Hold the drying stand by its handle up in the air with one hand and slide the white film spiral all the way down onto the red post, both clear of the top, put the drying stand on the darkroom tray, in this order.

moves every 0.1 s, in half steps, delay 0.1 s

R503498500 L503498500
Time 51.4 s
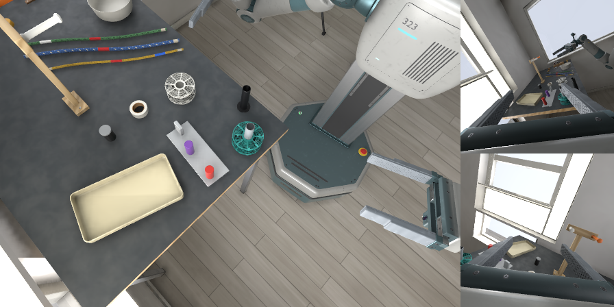C569 R469628392454507411412482544128e535697475 L573629284410507543543531585128e690688260

R504502498505500497500
R505510497512500492500
R505522494520500485500
R506534492529500480500
R506544489535498477500
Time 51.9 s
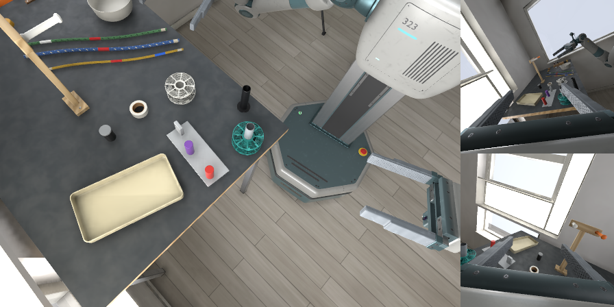C569 R470632391455520413411485542128e532691480 L573629284410507543543531585128e689688260

R509552489536498475500
R509560489536500475500
R510566490537500476500
R510570490537500476500 L503498503
R509576492539500475500
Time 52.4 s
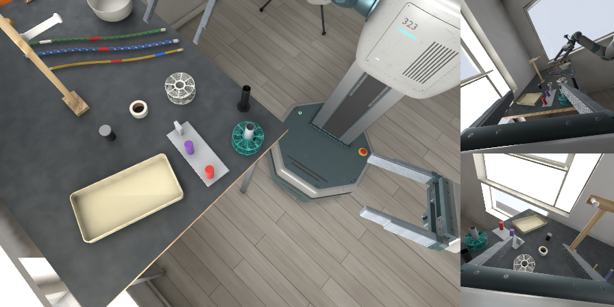C569 R471646388463551422408491538128e525676487 L573629284410507543543531585128e690688260

R509582492539500475500
R511588493537500476500
R512592494537502476500e471438510
R512596494537502476500
R511590496534502481500
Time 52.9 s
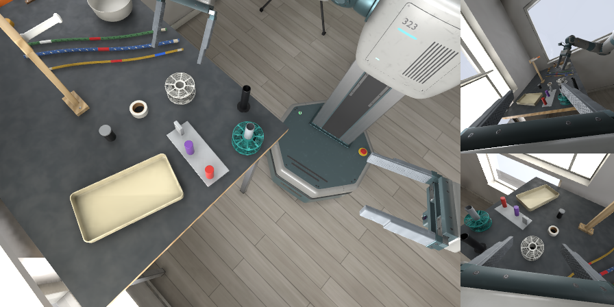C569 R472666386475577441407498537128e518663489 L573629284410507543543531585128e689688260

R508574499527500486500
R507548501518500491500
hold
hold
R503498500
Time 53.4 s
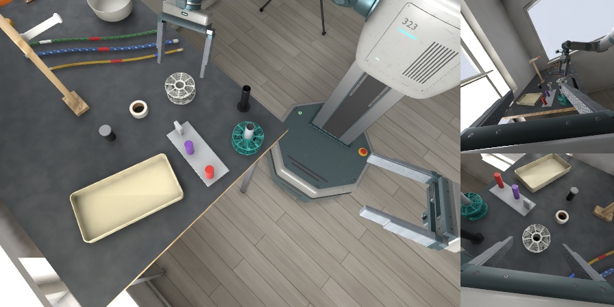C569 R473677386481586452407500537128e515658489 L573629284410507543543531585128e690688260

R503498500500500500500
R503498500500500500496
R499510492
R497530482500500500496
R493550471
R491564464
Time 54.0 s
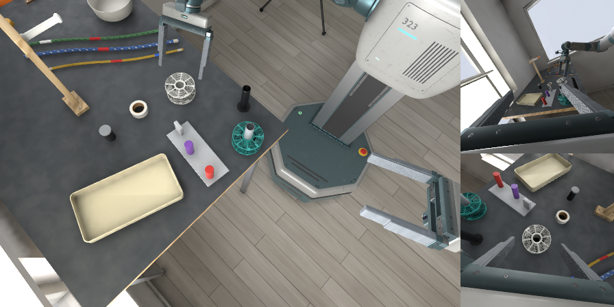C569 R473680384481586452407500537120e514657488 L573629284410507543543531585128e690688260

R492562465e488486493
R493552471e488486493
R495540478e489486494
R495532481498500499497
R499522486498500499497
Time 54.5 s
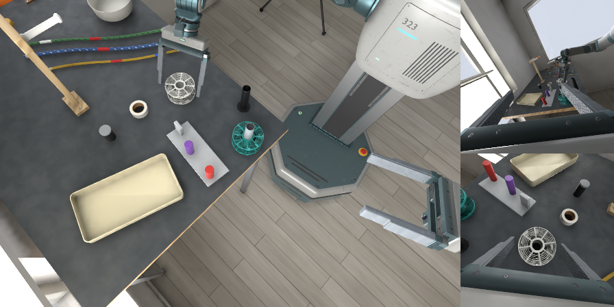C569 R470693377481586453407500537120e512654487 L573629284410507543543531585128e690688260

hold
hold
R502498501500500500488
hold
hold
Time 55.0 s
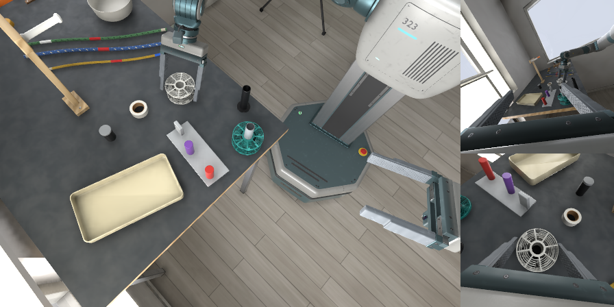C569 R470695376482586452407501537105e511654486 L573629284410507543543531585128e690688260

R503496500499500502460
R503496500499500502460
R503496500500500500490
R502498501502500501490
R502498501502500501490
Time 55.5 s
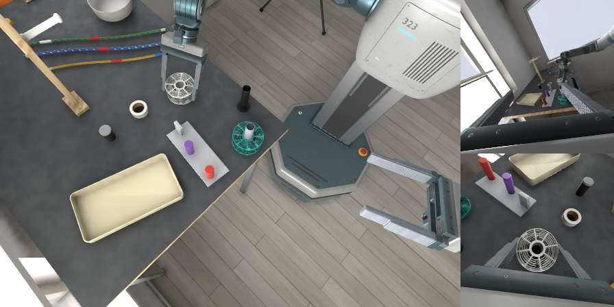C569 R470695376482586452407501537092e511654486 L573629284410507543543531585128e690688260

hold
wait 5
R504496501
R506494502
hold
hold
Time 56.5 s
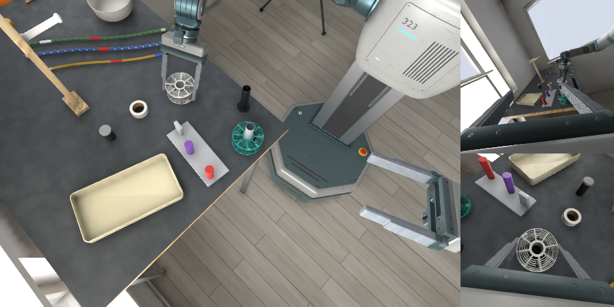C569 R470695376481586452407500537092e512654486 L573629284410507543543531585128e690688260

hold
R503474500 L480504512503500497500
R504450495 L453510526503498493495
R507424482 L423516543506496489500
R513410464 L406522552506494487500
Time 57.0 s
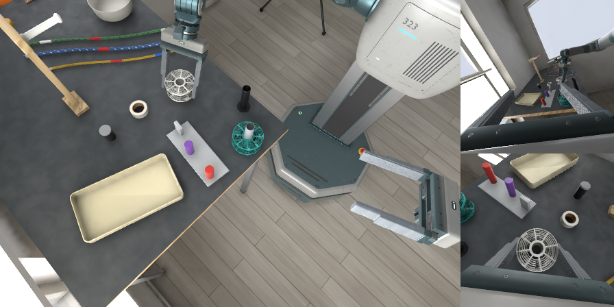C569 R470688375481586452407500537092e509651485 L566631288410510543544527586123e683687260

R519406445 L395524559507494485500
R524408432 L392524559507494485495
R528414425 L391524561509494486500
R530418419 L391524561508494484500
R529426413e465342433 L391526561508494484500
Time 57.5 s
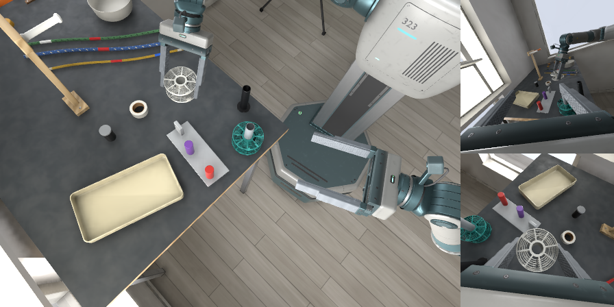C569 R475669360481586453407500537092e498622475 L541636301410517540543517589118e659686263

R532434407e472350420 L391524561508492484500
R535446400e478362410 L391526561507492485500
R536456395e484370399 L391526561507492485500
R537468394e489386390 L392524559507492485500
R535478397497500500500 L396522558509492486500
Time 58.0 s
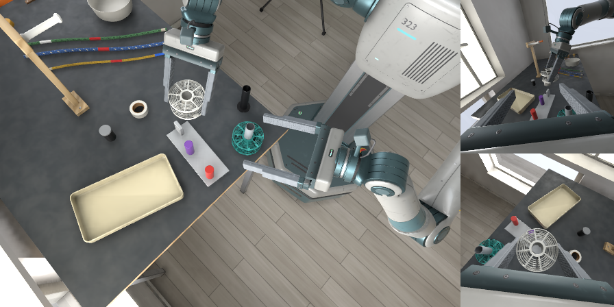C569 R482658339481586453407500537092e493591455 L516642315411526537540507592118e634684272

R529488413 L413520550507494488500
R525492435 L434516539506496489500
R515494463 L464508522
L487502510
hold
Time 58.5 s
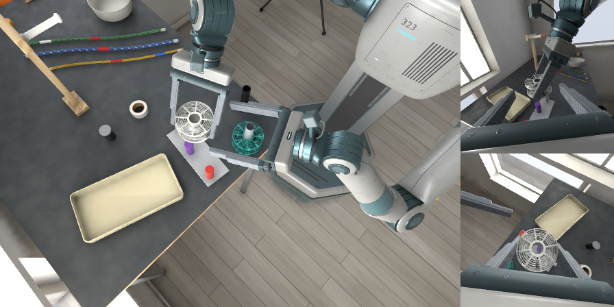C569 R486656325481586452407500537092e493580441 L502646322412531536538500593118e622681280

hold
R503498500
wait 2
L504496501
L506496499
L506496499
hold
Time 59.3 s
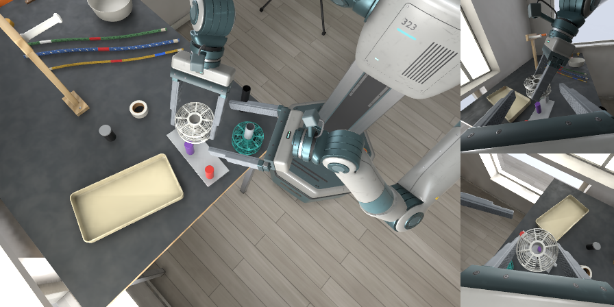C569 R486656325481586452407500537092e493581441 L502646322412531536537500593118e623681280

hold
L485504509
L466510516500500500497
L450514524e465502536
L443516526499498502500e463500539
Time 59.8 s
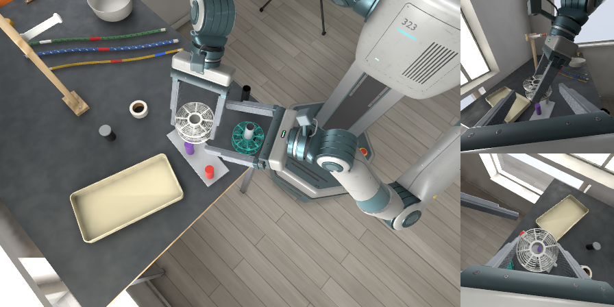C569 R486656325481586452407500537092e493581441 L497647324412531536538500593115e619681283

L442518527e464500541
L445518527
L455514520
L465510515
L471506513
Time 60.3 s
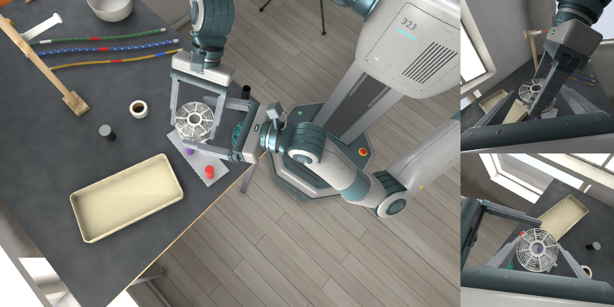C569 R486656325481586452407500537092e493580440 L485651329411531535537501593115e612680290

L478506511
L487504507
hold
hold
L504496501502500501490
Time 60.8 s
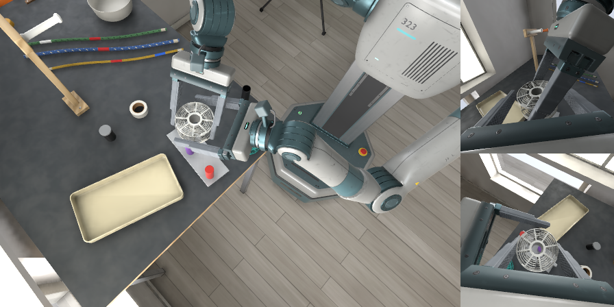C569 R486656325481586452407500537092e493580440 L482653331411530535537501593115e610679292

hold
hold
hold
L502498501499500502460
L503498500499500502460
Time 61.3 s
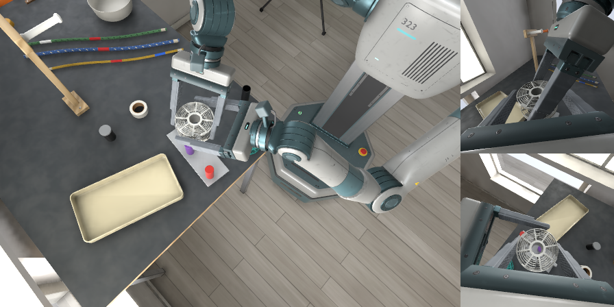C569 R486656325481586452407500537092e493581441 L482652331411530535537500593092e610680292

L503498500500500500490
L503498500500500500490
L503498500500500500490
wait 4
R504498501500500500521
hold
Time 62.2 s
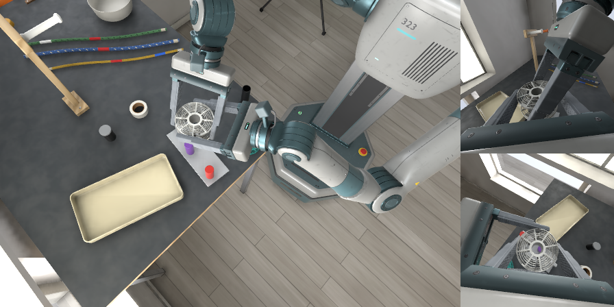C569 R486656325481586452407500537092e493581440 L482652331411530535537500593091e611680292

hold
L503496503
R505484507
R510464519
R515440533
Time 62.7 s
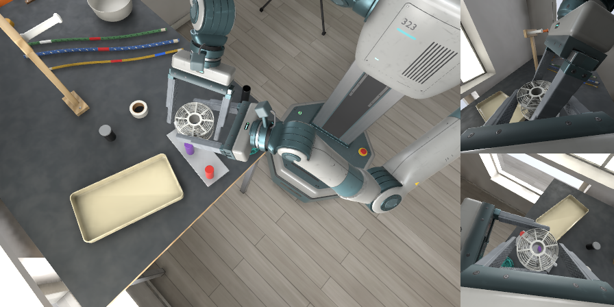C569 R486654326481586452407500537113e493580442 L482653331411530535537500593091e610680292

R522422543
R520420545 L515496497500498500500
R520430539 L533494491500492500500
R514450527 L559492484500484500500
R510472513 L583490477500478500500
